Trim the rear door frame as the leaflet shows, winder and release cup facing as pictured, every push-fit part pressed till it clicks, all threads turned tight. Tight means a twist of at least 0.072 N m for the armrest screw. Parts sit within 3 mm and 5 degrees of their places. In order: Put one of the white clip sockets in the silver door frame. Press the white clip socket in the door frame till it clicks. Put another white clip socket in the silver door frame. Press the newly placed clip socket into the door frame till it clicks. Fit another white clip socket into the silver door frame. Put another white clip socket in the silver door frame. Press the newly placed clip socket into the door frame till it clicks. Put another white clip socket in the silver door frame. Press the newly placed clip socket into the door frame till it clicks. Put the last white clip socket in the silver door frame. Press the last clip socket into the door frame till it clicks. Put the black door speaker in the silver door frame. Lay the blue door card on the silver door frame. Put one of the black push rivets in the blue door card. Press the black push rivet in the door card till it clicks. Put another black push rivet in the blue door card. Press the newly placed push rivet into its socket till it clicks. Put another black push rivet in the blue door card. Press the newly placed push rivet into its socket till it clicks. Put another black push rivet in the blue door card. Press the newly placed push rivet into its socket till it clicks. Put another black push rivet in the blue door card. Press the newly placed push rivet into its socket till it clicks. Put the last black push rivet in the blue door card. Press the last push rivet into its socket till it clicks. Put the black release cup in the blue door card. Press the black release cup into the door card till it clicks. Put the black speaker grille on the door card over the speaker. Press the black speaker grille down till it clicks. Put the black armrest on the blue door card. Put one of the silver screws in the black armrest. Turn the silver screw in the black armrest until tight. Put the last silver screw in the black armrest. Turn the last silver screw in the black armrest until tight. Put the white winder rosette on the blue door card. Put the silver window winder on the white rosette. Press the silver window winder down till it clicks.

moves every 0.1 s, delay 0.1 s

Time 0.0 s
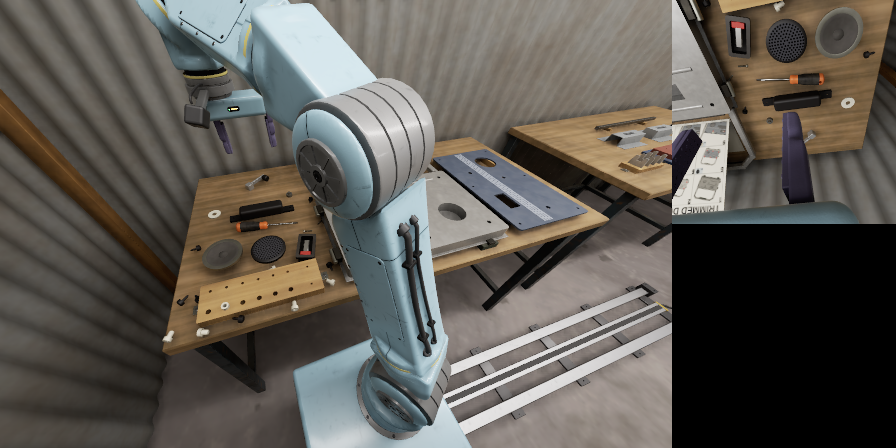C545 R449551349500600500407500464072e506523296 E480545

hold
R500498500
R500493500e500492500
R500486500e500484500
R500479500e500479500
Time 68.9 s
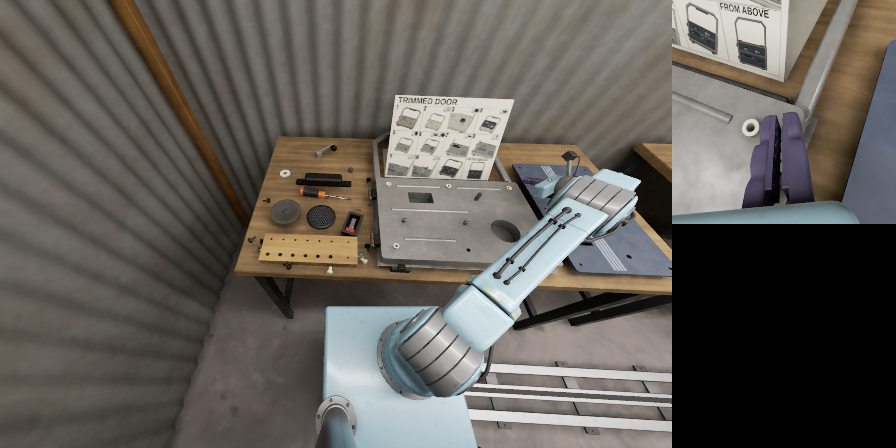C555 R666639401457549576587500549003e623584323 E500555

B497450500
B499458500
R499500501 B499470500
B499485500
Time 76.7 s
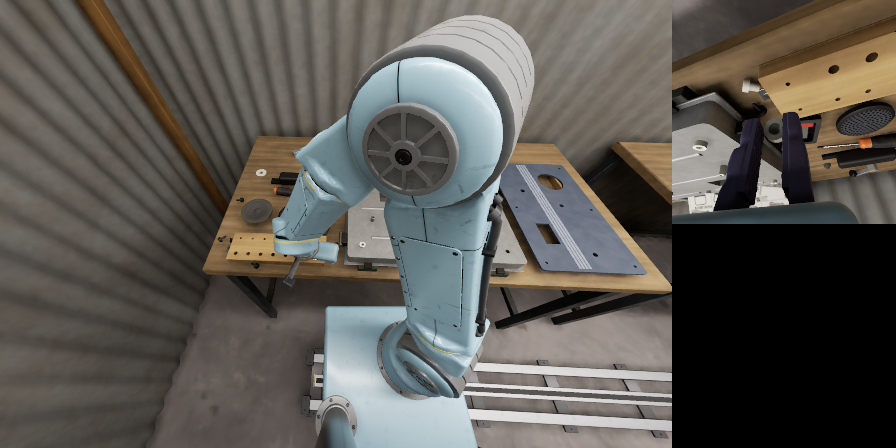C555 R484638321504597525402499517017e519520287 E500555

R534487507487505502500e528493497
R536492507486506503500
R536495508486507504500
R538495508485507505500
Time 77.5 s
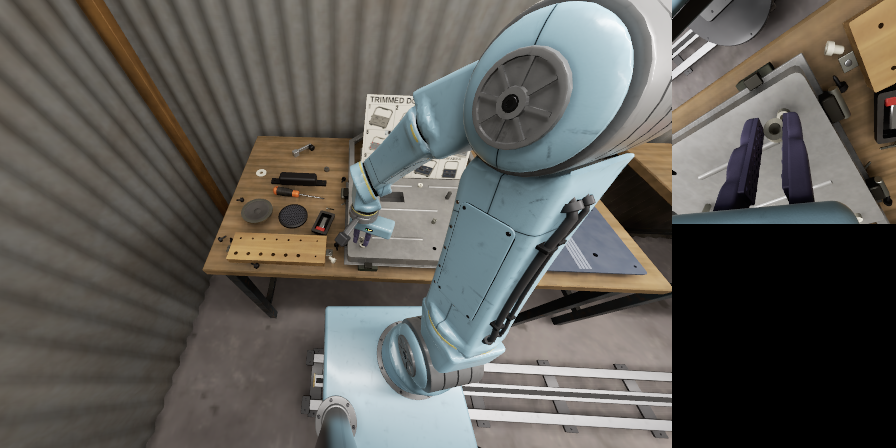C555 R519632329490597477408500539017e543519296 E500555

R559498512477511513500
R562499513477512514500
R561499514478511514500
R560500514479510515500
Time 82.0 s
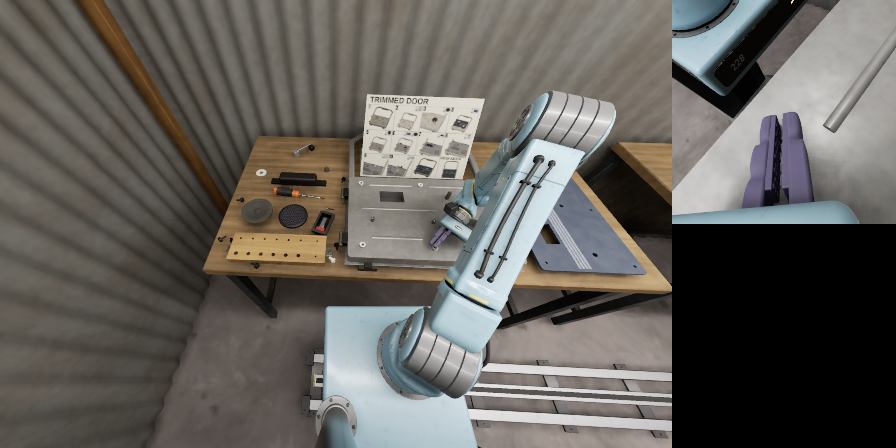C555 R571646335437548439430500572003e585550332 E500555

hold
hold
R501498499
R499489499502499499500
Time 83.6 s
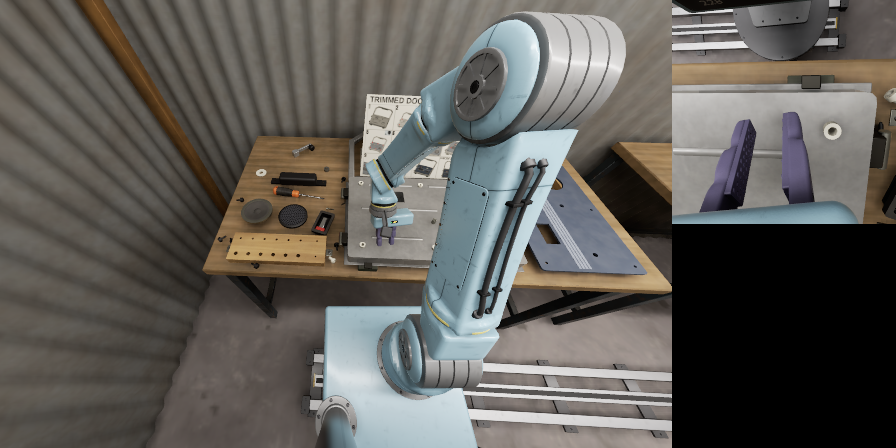C555 R527637328509593464404499473024e541522305 E500555

R457506498517473506500
R454509497516474508500
R453512497514475509500
R454514496511478509500
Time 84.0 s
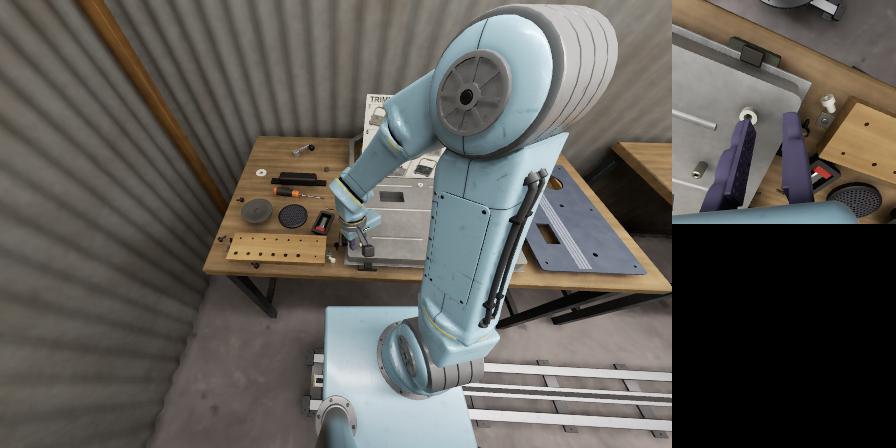C555 R507640326508599491422500437024e533521300 E500555

R464518497508483508500
R476521498505489506500
R489521499503495503500
R497517500
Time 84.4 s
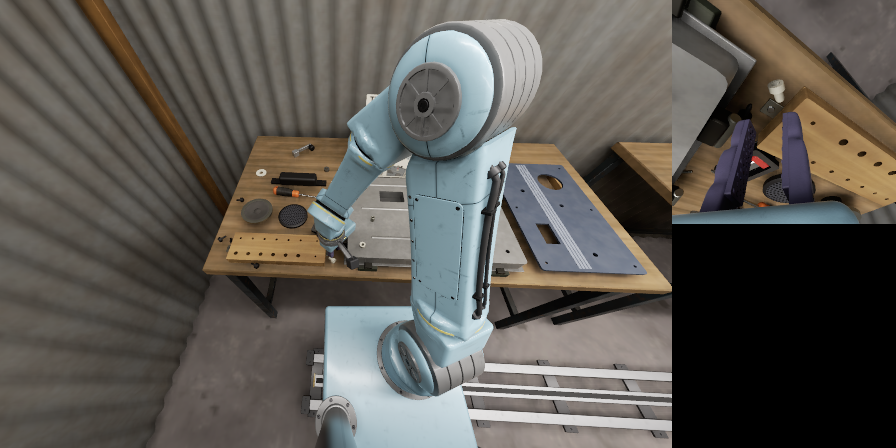C555 R496648325500600499435500424024e527524303 E500555

R500509500
hold
hold
hold
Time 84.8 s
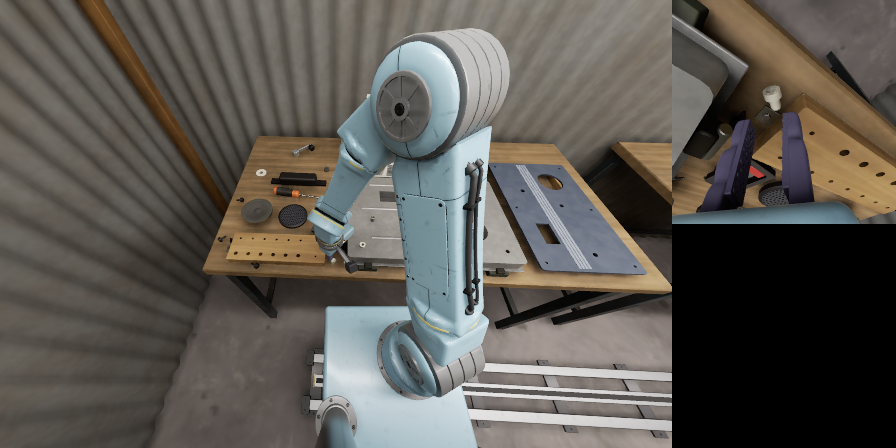C555 R495651325500600500435500424024e523526306 E500555

R501505500
R501510500
R501514500
R501514500
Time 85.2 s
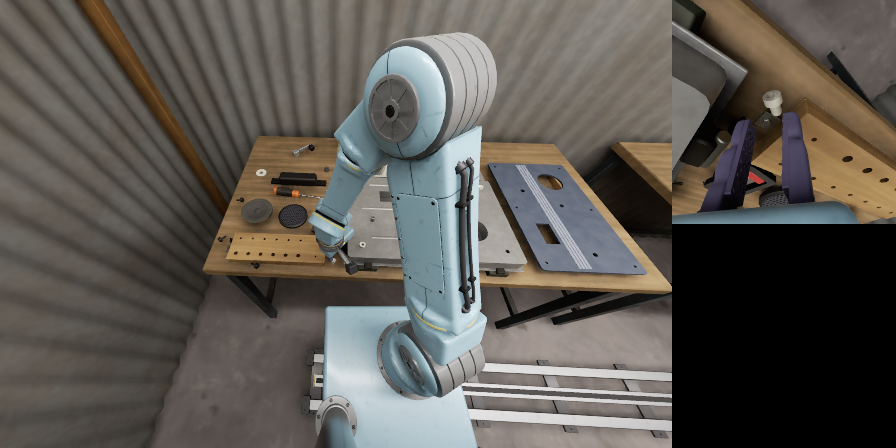C555 R496655325500600500435500424024e520528308 E500555

R501511500
R500510500
R500512500
R500514500
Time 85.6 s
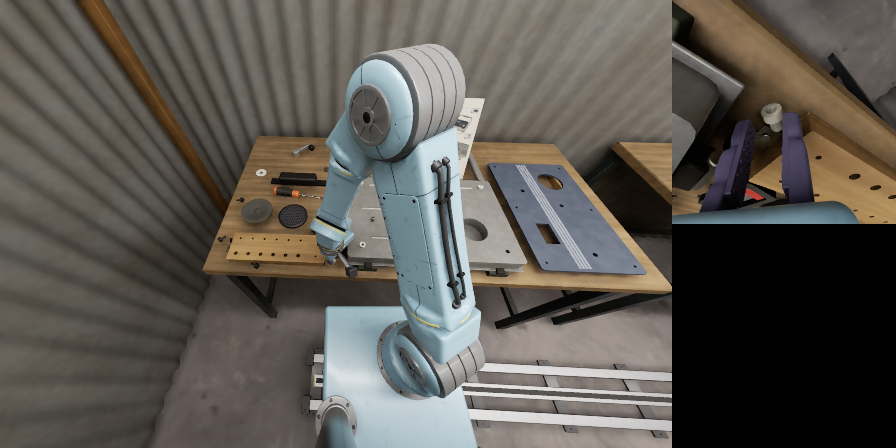C555 R496660325500600500435500424024e516531311 E500555

R500512500
R500508500
hold
R500501500
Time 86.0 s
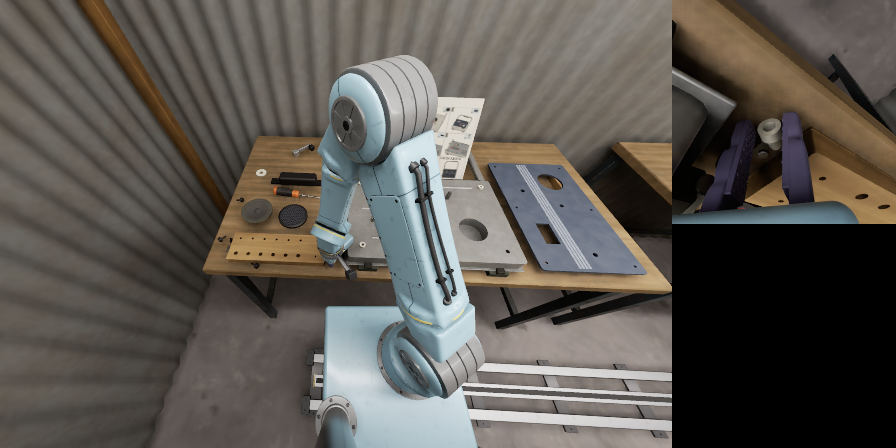C555 R496664325500600500435500424024e512534313 E500555

hold
R500500500500500500476
hold
hold
hold
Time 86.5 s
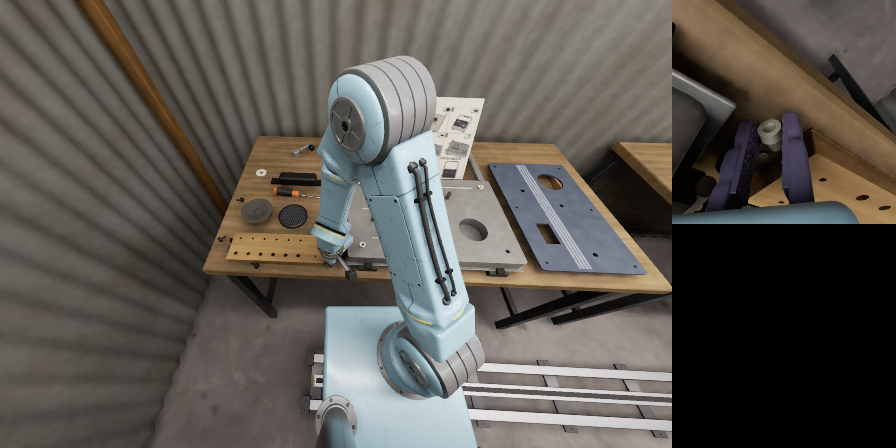C555 R496664325500600500435500424018e512534313 E500555

hold
hold
hold
hold
R500491500
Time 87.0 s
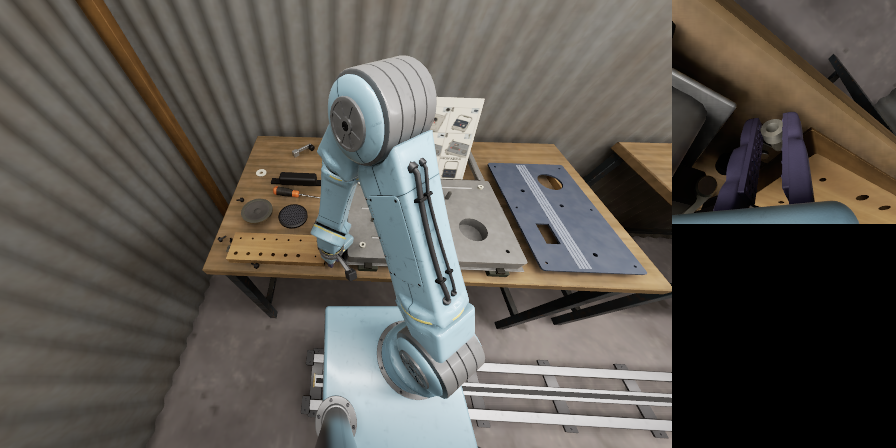C555 R496664325500600500435500424017e512534313 E500555

R499482502500501500500
R496476512500507500500
R492475525499515500500e525491498
R488479539500524500500e516499506
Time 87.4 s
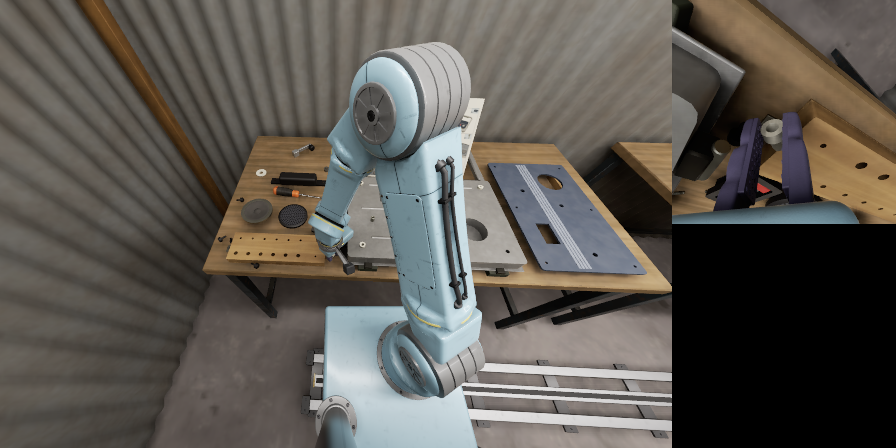C555 R494654330500600500427500432017e521529311 E500555

R485487547500531500500
R485494547500534500500
R487497542500535500500
R488499538500535500500
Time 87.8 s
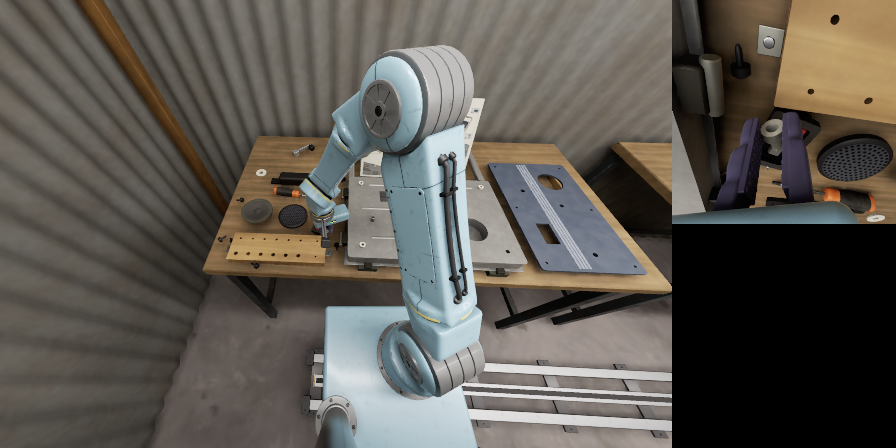C555 R487650350500600500403500475017e520533316 E500555

R488501537500535500500
R488503537500534500500
R488505538501532500500
R487508540501531500500
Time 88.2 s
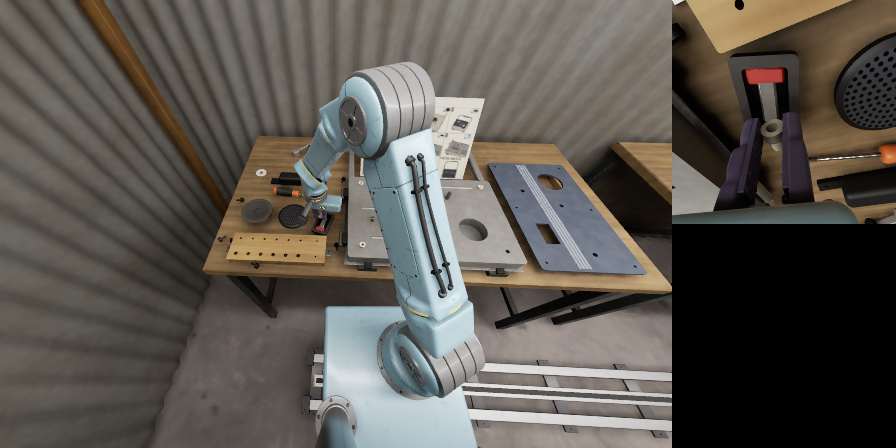C555 R481651366500600500404500527017e512540322 E500555

R487511540500528500500
R488514538500525500500
R490516533500520500500
R493515521501512500500
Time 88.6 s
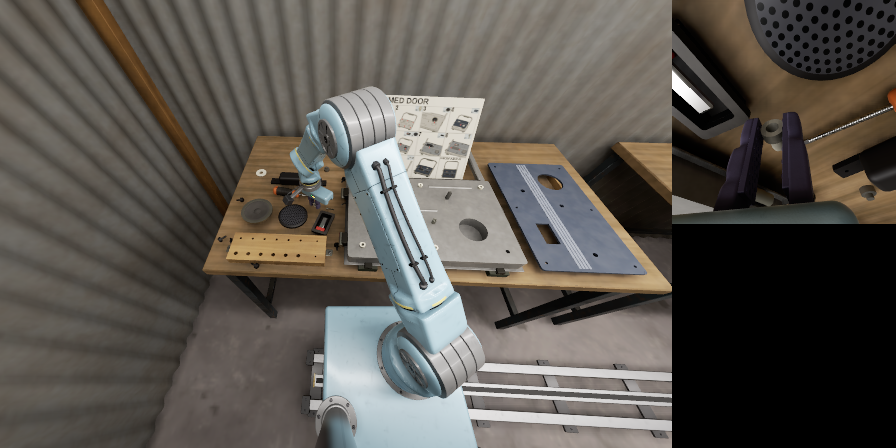C555 R476657382500600499420501561017e505551330 E500555

R497514510501506500500
R499512502
R500512501
R500509500
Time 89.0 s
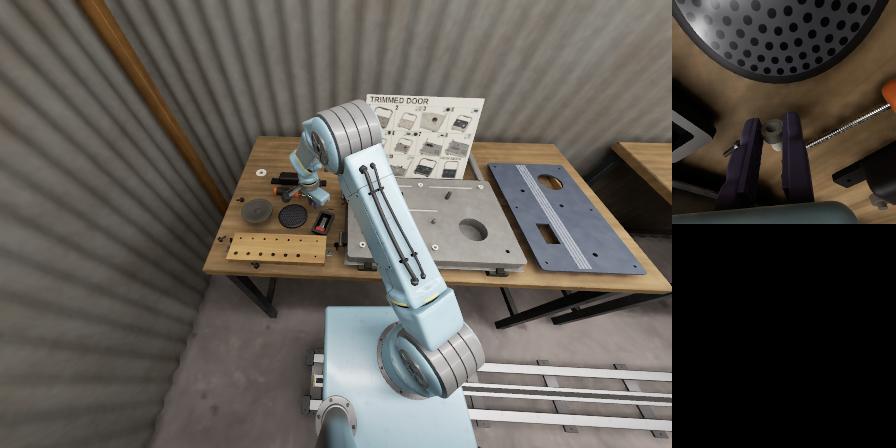C555 R475663385500600500424500565017e503556333 E500555

R500505500
hold
R500501500
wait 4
R500501500500500500510
R499501501500500500504
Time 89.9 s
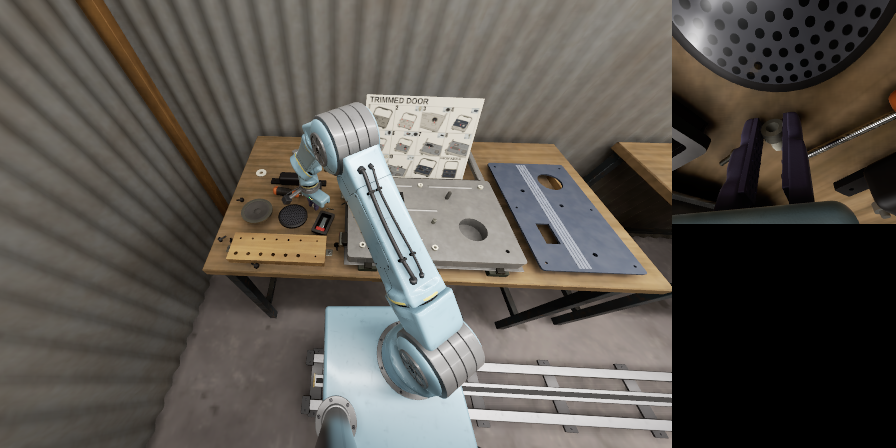C555 R475664385500600500424500565017e502556333 E500555

R499502501500500500506
hold
hold
hold
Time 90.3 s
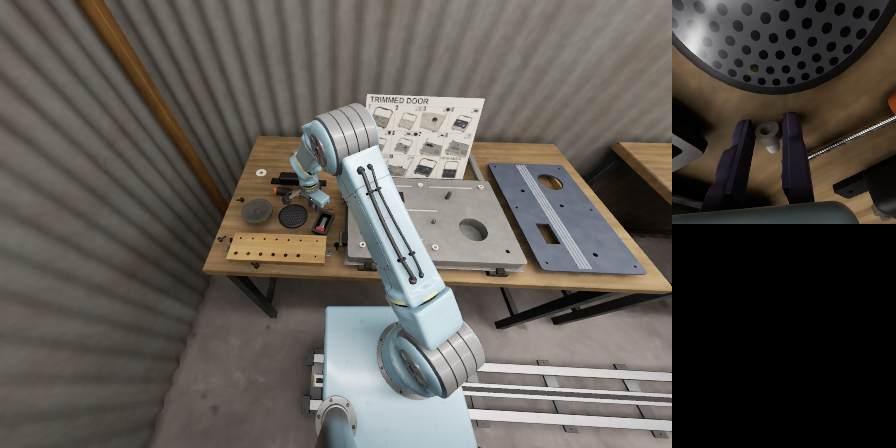C555 R474664385501600500424500565024e502557333 E500555

hold
hold
R500499500503500498500
R499499500506500494500
R499500498511500490500
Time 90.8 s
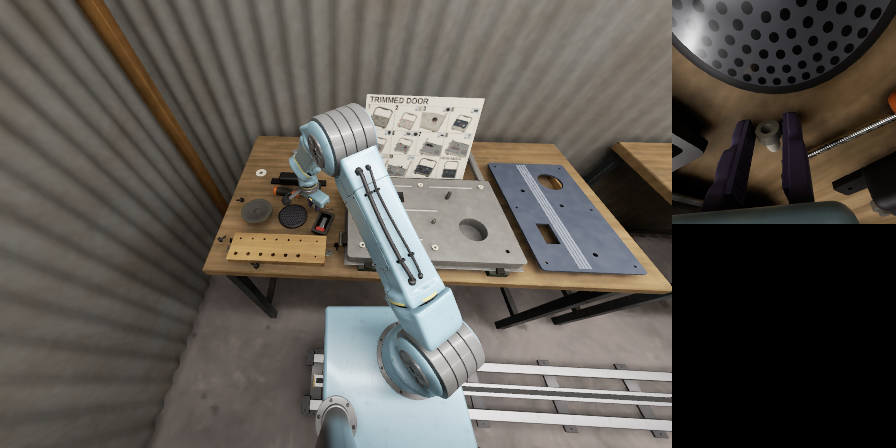C555 R474664385504600505424500565024e499556331 E500555

R499500498515500487500
R499499497515500486500
R499499498514500487500
R500498500511500490500
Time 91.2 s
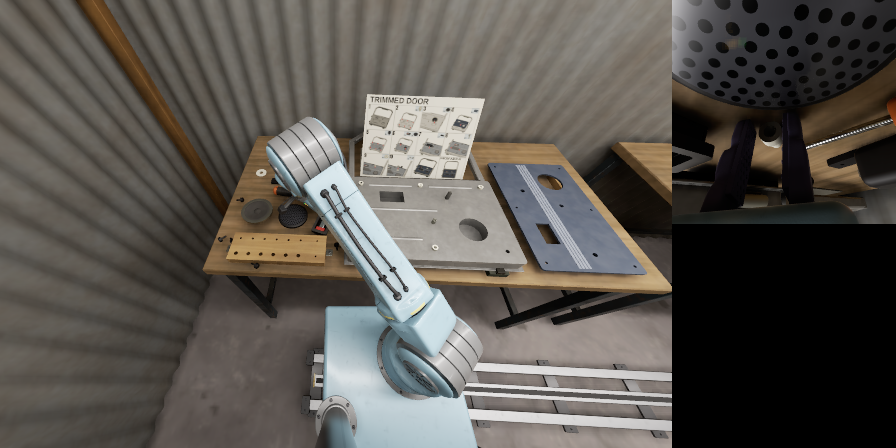C555 R474664384520595524424500565024e487557321 E500555

R499499499506500494500
R500500500503501497500
R500500500501501499476
hold
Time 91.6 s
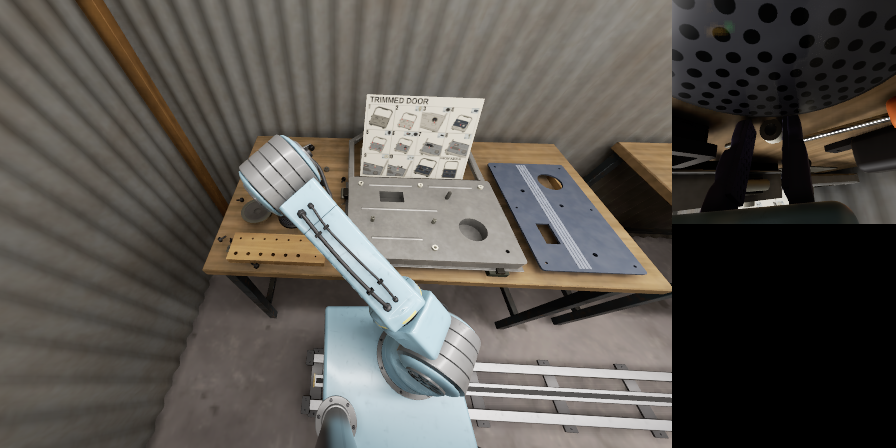C555 R474663384528591532424500565022e478560313 E500555

hold
hold
hold
hold
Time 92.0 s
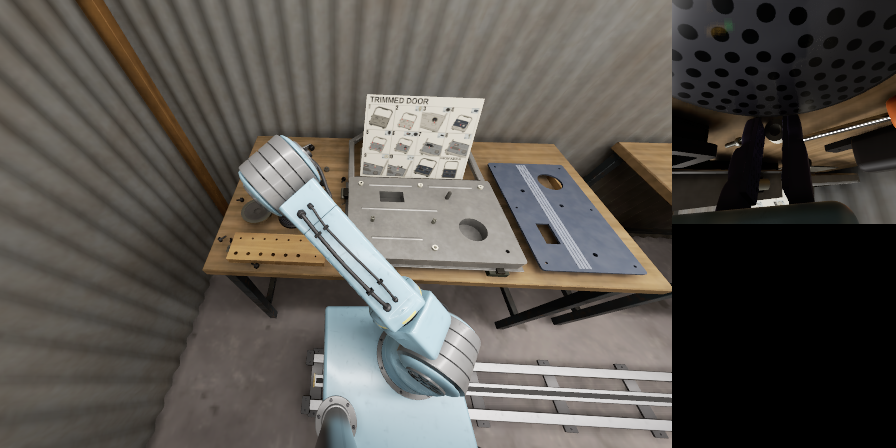C555 R474663384528591532424500565016e478560313 E500555

R500491500
R501480500500499500500
R510468497498498502500
R521461494496498503500
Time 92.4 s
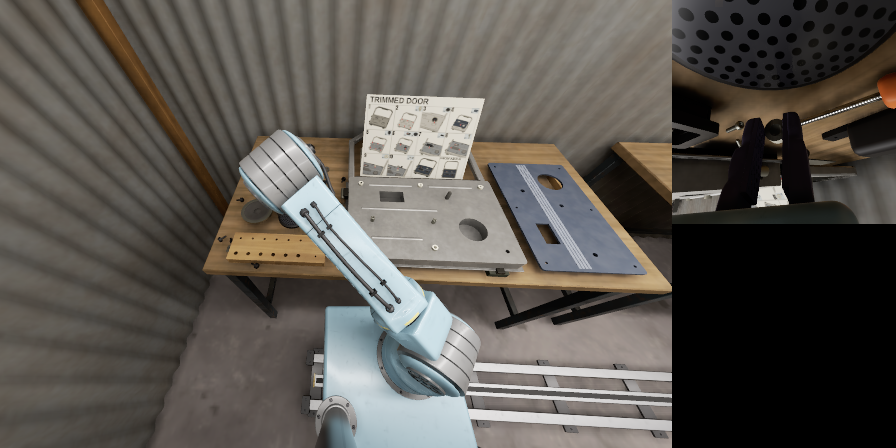C555 R476655384526591531423500564016e482554312 E500555

R535455492494497505500
R543458489492495507500
R551464487489494508500
R552472485488494509500
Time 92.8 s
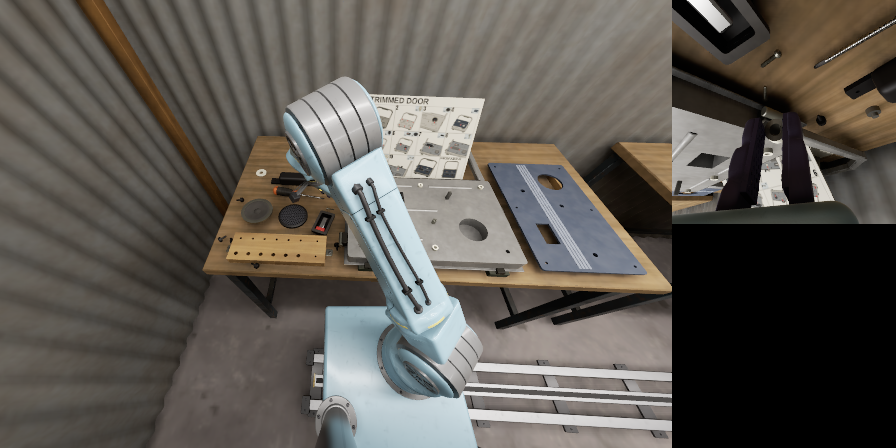C555 R494637379516596521419500559016e505535311 E500555

R552482485487493509500
R554489485485493510500
R555495485484493510500
R556498484484492510500
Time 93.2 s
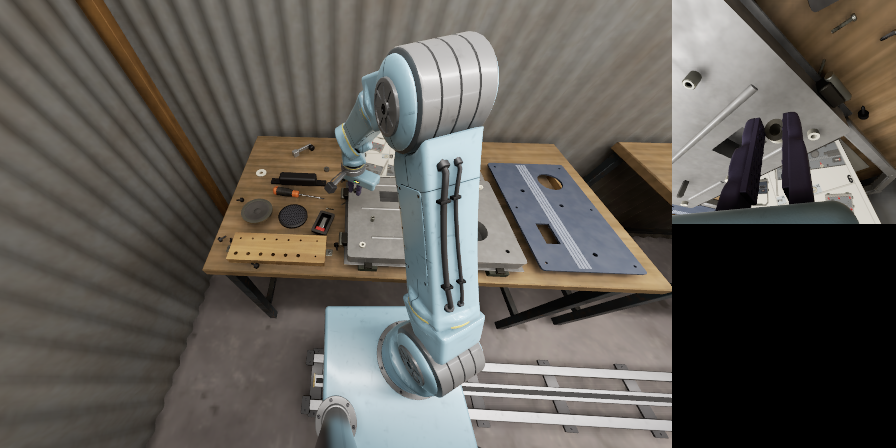C555 R514632374503600504414500551016e524529312 E500555

R559500483483491510500
R563500482481491509500
R564500482480491509500
R563499482481491508500
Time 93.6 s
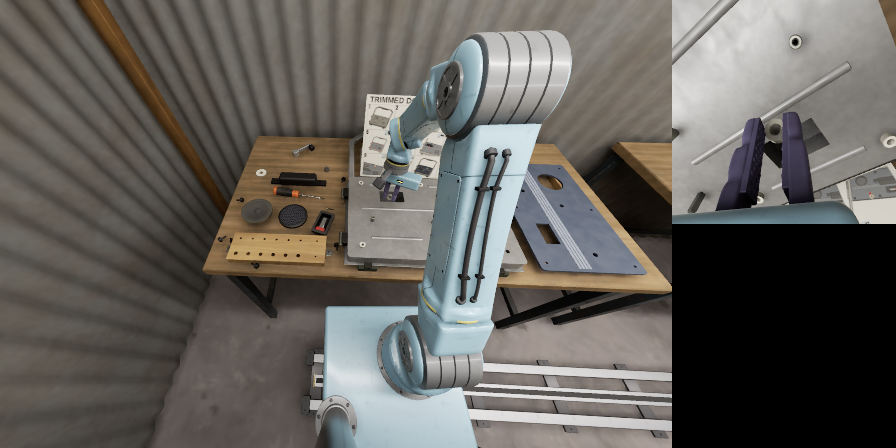C555 R544631366489596473408500538016e547530318 E500555

R566499481480490507500
R566499480479490507500
R565499481479490506500
R566498482479490505500
